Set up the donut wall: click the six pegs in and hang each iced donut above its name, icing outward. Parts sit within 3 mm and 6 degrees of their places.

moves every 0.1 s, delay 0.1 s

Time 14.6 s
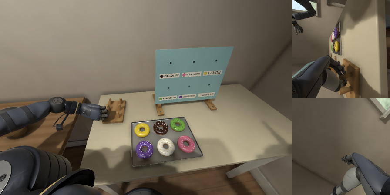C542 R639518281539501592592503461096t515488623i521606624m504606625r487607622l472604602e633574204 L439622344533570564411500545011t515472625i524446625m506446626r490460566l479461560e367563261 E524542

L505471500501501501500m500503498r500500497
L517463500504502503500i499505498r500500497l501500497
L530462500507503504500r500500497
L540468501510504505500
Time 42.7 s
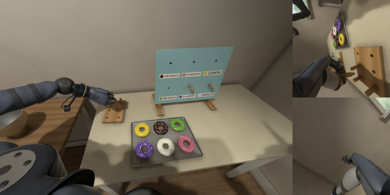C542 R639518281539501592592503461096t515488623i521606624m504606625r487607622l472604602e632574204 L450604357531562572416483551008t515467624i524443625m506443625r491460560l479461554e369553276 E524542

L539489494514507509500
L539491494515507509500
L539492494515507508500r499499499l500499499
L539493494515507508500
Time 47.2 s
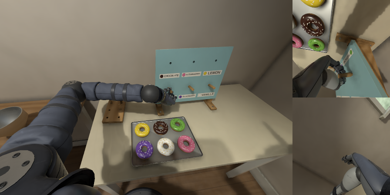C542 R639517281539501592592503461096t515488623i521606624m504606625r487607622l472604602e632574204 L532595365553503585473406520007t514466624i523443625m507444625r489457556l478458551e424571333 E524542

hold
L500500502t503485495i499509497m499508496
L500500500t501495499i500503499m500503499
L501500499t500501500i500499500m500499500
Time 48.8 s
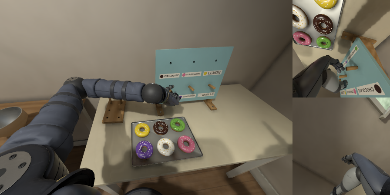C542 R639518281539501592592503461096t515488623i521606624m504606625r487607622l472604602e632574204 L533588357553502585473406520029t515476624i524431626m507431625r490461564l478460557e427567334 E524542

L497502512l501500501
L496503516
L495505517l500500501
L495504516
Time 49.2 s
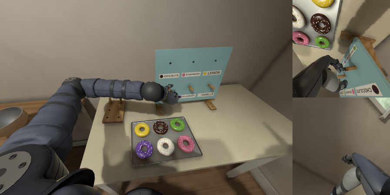C542 R639518281539501592592503461096t515488623i521606624m504606625r487607622l472604602e632574205 L533589360554503584473406521029t515476624i522432625m507431625r490460566l479460559e425568334 E524542

L496503514i502498501
L498501510i504498501
L499499505i504497501
L500497500i505497501
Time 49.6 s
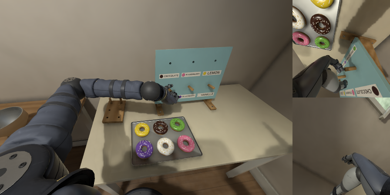C542 R639518281539501592592503461096t515488623i521606624m504606625r487607622l472604602e632574205 L532589360554503584473406521029t515476624i521432625m507431625r490460566l479461560e425568334 E524542

L501497497
L500498497
Li501500500
Li498501500
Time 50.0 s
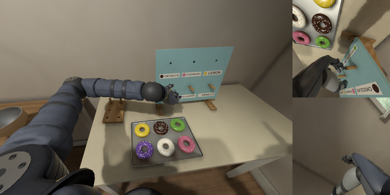C542 R639518281539501592592503461096t515488623i521606624m504606625r487607622l472604602e632574204 L533588358553503585473406520030t515476624i526429626m507431625r490460566l479461560e427567334 E524542

R500500499 L501500500i498502500
hold
L500500498t500504500i499497500m500496500
L496498490t500508500i499492500m500492500
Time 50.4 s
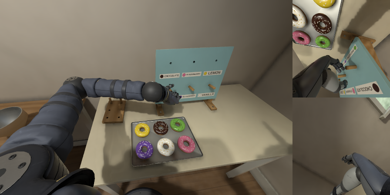C542 R639518281539501592592503461096t515488623i521606624m504606625r487607622l472604602e632574204 L533587358553502585473406520029t515476624i524431626m507431625r490460566l479461560e427567334 E524542

L491497483498499499500
L478497484494497496500
L465500490489494493500
R499499501 L462502496486493491500
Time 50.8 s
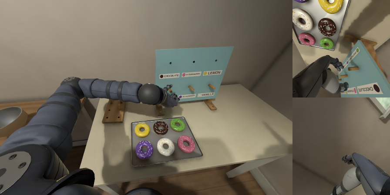C542 R639518281539501592592503461096t515488623i521606624m504606625r487607622l472604602e632574204 L528587353551505586470407523044t515483624i523423626m507424626r490460566l479461560e423567333 E524542

L464502499485493491500
R500500500 L467503501485493491500
L468503502485493491500
L467503503485493491500
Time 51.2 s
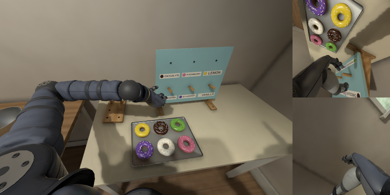C542 R639518281539501592592503461096t515488623i521606624m504606625r487607622l472604602e633574204 L514588351544516588457417536045t515483624i523423626m507423626r490460566l479461560e406567324 E524542

L466504504485492491500
L466504505485492491500
L467505505485493491500
L468505505485493491500
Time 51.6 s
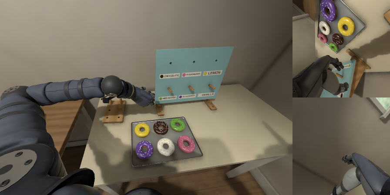C542 R639518281539501592592503461096t515488623i521606624m504606625r487607622l472604602e633574204 L497590353537532587440436548045t515484624i523423626m507423626r490460566l479461560e390564312 E524542

L467506506485493492500
L467507506485493492500
L467508506485493491500
L468508506485493491500
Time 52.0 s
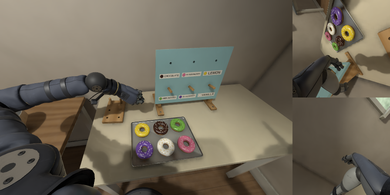C542 R639518281539501592592503461096t515488623i521606624m504606625r487607622l472604602e632574204 L485593355533545583429454553045t515484624i523423626m507423626r490460566l479461560e379559299 E524542

L468509507485492491500
L469511507485492491500
L469513507485493491500
L468517507485493491500
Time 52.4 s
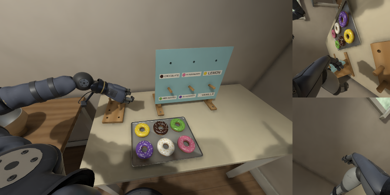C542 R639518281539501592592503461096t515488623i521606624m504606625r487607622l472604602e633574204 L470597357531558575418477552045t515484624i523423626m507423626r490460566l479461560e373555288 E524542

L469521507486493492500
L478525504491495495500
L488524502496498498500
L496515501
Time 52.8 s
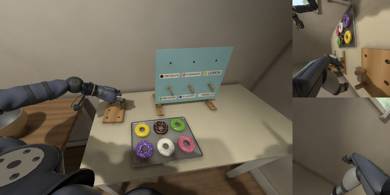C542 R639518281539501592592503461096t515488623i521606624m504606625r487607622l472604602e633574204 L456607360532569565411499546045t515484624i523423626m507423626r490460566l479461560e372553284 E524542

L499505500499500500500
hold
L500500499500500500500
hold
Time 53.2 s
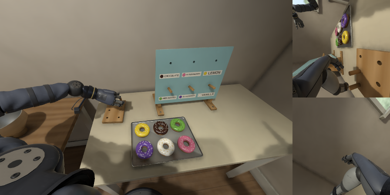C542 R639518281539501592592503461096t515488623i521606624m504606625r487607622l472604602e632574204 L455611360532570564411500546045t515484624i523423626m507423626r490460566l479461560e372554284 E524542

hold
L501508500t500494500i500506500m500505500
L502517500
L501521500t500494500i500506500m500505500
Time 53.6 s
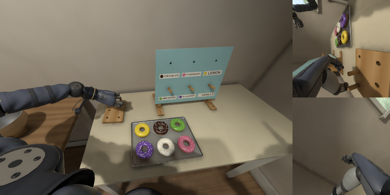C542 R639518281539501592592503461096t515488623i521606624m504606625r487607622l472604602e632574204 L455614360532570564411500546040t515481624i523426626m507425626r490460566l479461560e372554284 E524542

L500520500t500495500i500507500m500506500
L500514500t500496500i500507500m500506500
L500508500t500496500i500507500m500506500
L500504500t500496500i500507500m500506500
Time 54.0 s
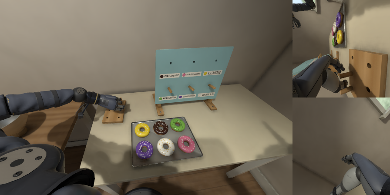C542 R639518281539501592592503461096t515488623i521606624m504606625r487607622l472604602e633574204 L456621360532570564411500546027t515475624i523434626m507433626r490460566l479461560e373555287 E524542

Lt500496500i500507500m500506500
Lt500496500i500507500m500506500
Lt500495500i500507499m500506500
Lt500495500i500507499m500506500
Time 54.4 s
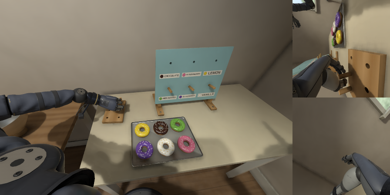C542 R639518281539501592592503461096t515488623i521606624m504606625r487607622l472604602e633574204 L456622360532570564411500546015t515471624i524442626m507440626r490460566l479461560e373556287 E524542

Lt500499500i500503500m500506500
Lm500506500
Lt500496499i499503499m500501499
Lt501490498i499505498m499501498r500500499l500500499
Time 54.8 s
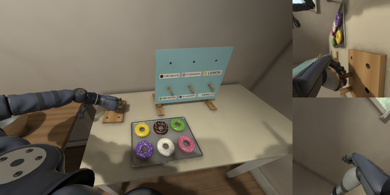C542 R639518281539501592592503461096t515488623i521606624m504606625r487607622l472604602e632574204 L456622360532570564411500546011t515471625i524444626m507446626r490460566l479461560e373556287 E524542

Lt501487497i499506498m499502498r500500497l501500497
L500498500
L500487500t501490497i499507497m500504498r500500497
L503474500501500500500i498508497r500500497l501500497
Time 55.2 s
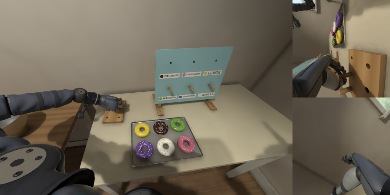C542 R639518281539501592592503461096t515488623i521606624m504606625r487607622l472604602e633574204 L456621360532570564411500546009t515468625i524444626m506445625r491460563l479461557e373556287 E524542

L514465499504502502500
L528461497507504504500r500500497
L539463497509504506500m500503499r499500497l500500498
L544468497511505507500
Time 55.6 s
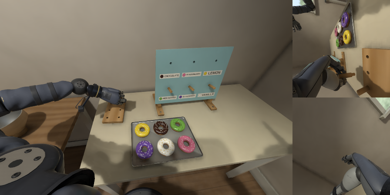C542 R639518281539501592592503461096t515488623i521606624m504606625r487607622l472604602e633574204 L464606360532566567413493549008t514469624i524445626m506445625r491460560l480461555e373554287 E524542

L547472496512506507500
L548475497513506507500r500499498l500499498
L549477497513506507500e527508541
L550478497513506507500e532505542
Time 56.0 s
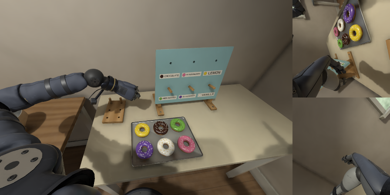C542 R639518281539501592592503461096t515488623i521606624m504606625r487607622l472604602e633574204 L484593359532557576419474553008t514468624i524445626m506445625r490460558l479460552e379560299 E524542

L550478498513506507500
L550480498512506507500r500498499l500499499
L550480498512505507500
L551482498512506507500
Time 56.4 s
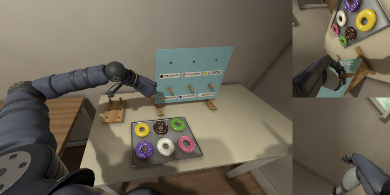C542 R639517281539501592592503461096t515488623i521606624m504606625r487607622l472604602e633574204 L506584358533546583428456553008t514468624i524445626m506445625r490459556l478459551e396562318 E524542

L551483499513506507500
L551483499513506507500
L551483499513506507500
L552484500512506507500e557484515
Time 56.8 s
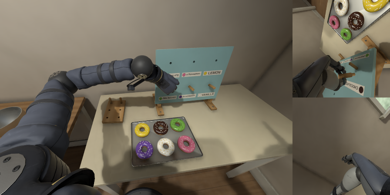C542 R639518281539501592592503461096t515488623i521606624m504606625r487607622l472604602e632574204 L529576358536533587438439549008t514468624i524445626m506445625r490458556l478459551e419560332 E524542

L552484500512506507500
L551484501513506507500
L551485502513506507500
L551486503512506507500
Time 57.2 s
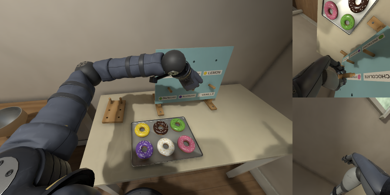C542 R639517281539501592592503461096t515488623i521606624m504606625r487607622l472604602e632574204 L551568359541521589450424541008t514468624i524445626m506445625r490458556l478459551e443553337 E524542

L552486504512506507500
L552487506513506507500
L551487508513507507500
L550488511512507507500
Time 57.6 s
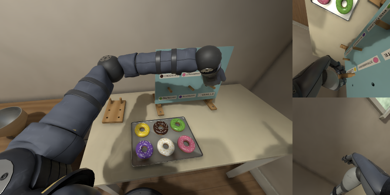C542 R639517281539501592592503461096t515488623i521606624m504606625r487607622l472604602e632574204 L575562361547509588462412529008t514468624i524445626m506445625r490458556l478459551e466547335 E524542

L549490517511506506500
L544493522510505506500t503490498r499499500
L527498526506503504500
L510502526
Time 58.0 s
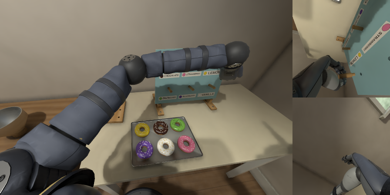C542 R639517281539501592592503461096t515488623i521606624m504606625r487607622l472604602e632574204 L595557368553501585473405517008t514468625i524445626m506445625r490457556l478459551e486543327 E524542

L500503518
hold
L499500501
hold
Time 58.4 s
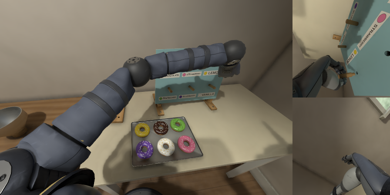C542 R639517281539501592592503461096t515488623i521606624m504606625r487607622l472604602e633574204 L596558374553500585474405517008t515468625i524444626m506445625r490457556l478459551e490544325 E524542

L500500501
L500502504
L501503507
L501503506
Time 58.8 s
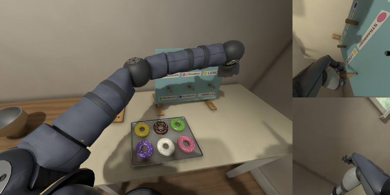C542 R639517281539501592592503461096t515488623i521606624m504606625r487607622l472604602e633574204 L596559376553500585473405517008t515468625i524444626m506445625r490457556l478459551e490545325 E524542

L500502505
L499501504
L499501504
L499501504
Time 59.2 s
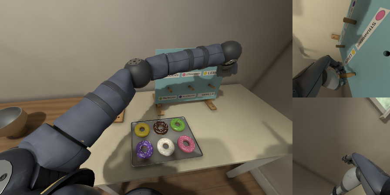C542 R639517281539501592592503461096t515488623i521606624m504606625r487607622l472604602e632574204 L596560378553500585473405517008t515468625i524444626m506445625r490457556l478459551e491545325 E524542

L500500503
L500500502
hold
hold
hold
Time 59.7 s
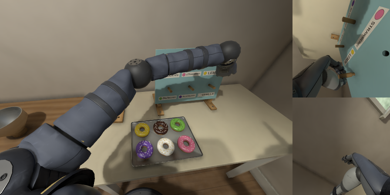C542 R639517281539501592592503461096t515488623i521606624m504606625r487607622l472604602e632574204 L596560379553500585473405517008t515468625i524445626m506445625r490457556l478459551e491546325 E524542

L497499504499504499500t503485495i498510496m499505498l500500501
L496499506498507498500t504478492i497514494m499509496
L495500508498505498500t504477492
L496501510
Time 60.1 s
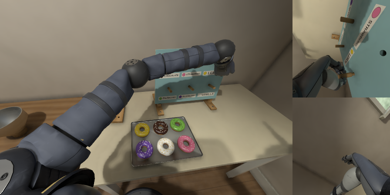C542 R639517281539501592592503461096t515488623i521606624m504606625r487607622l472604602e632574204 L595560380559501581473406521007t514468624i525445626m506445625r490457556l478459551e489547327 E524542

L498501508l500500499
L498501507
hold
hold
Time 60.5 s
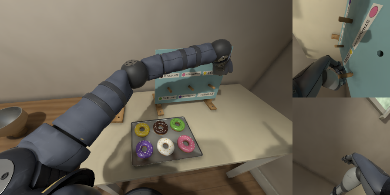C542 R639517281539501592592503461096t515488623i521606624m504606625r487607622l472604602e632574205 L595560381559501580473406521007t514468624i525446625m506446625r490457556l478459551e487547328 E524542

L499500503t503488497i498507498m500504498
L501500500t501500500i500500501m500501500e503495499
L502499499t500502500i500498500m500499500
L501498497t500502500i500497500m500497500
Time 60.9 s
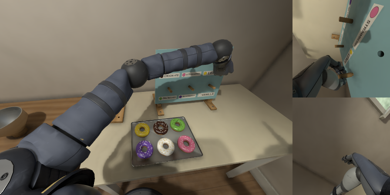C542 R639517281539501592592503461096t515488623i521606624m504606625r487607622l472604602e632574204 L595560380559501581473406521008t514469625i525445626m506445625r490457556l478459551e488547327 E524542

L501497491t500503499i500496499m500496499
L502494484t500507500i501489500m500490500r500501502l500500501
L502491482t501508499i499488499m500488500r500502506l501501503
R500500499 L502489484t501503500i499491500r500501504l501503504
